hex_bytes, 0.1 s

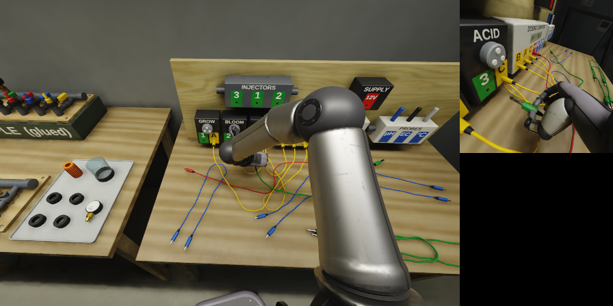R 99 537 453, -1 84 55, 99 7 -9, 4, tips 14 27 91, 15 48 93, 6 38 52, -9 37 46. Base. Head -12 48. Camera 602, 0 74 67, 100 0 0

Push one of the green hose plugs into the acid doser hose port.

8367FC82C81B7E67E0FE6800800800800800800800800800800800800800800800800800
